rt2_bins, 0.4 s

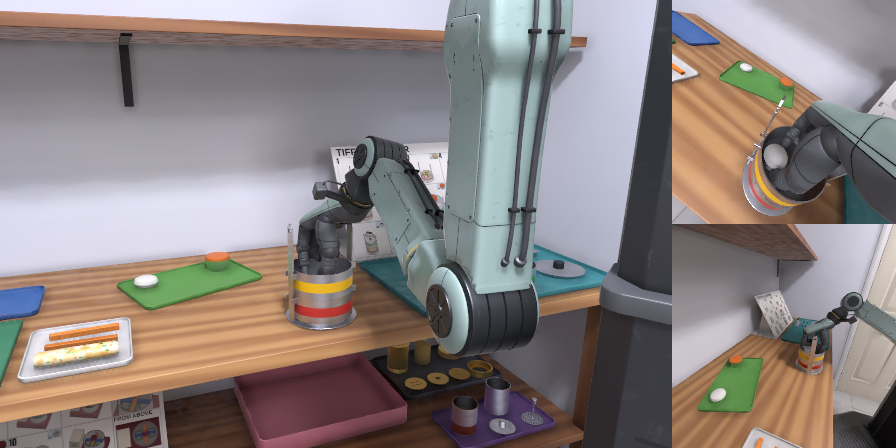R 455 -193 84, 7 15 -99, 91 -41 0, 26, tips 20 24 149, 20 88 150, 8 52 88, -14 49 79. Base. Camera -114 542 433, 56 -79 -26, -82 -58 1

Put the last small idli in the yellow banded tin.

0 135 127 159 124 128 132 198 128 128 128 128 128 128 128 128 128 128 128 128 128 128 128
